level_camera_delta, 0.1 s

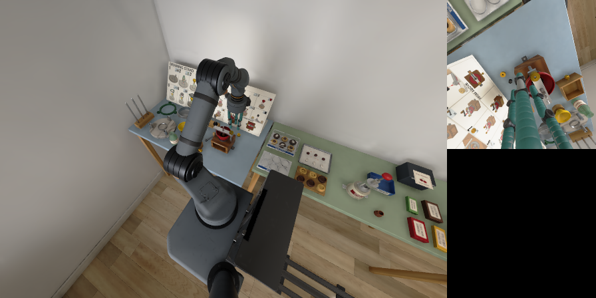R 69 664 625, 1 100 0, -26 0 -97, 38. Camera 847, 0 83 56, 100 0 0

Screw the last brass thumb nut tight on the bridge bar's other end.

R523529534500459500500
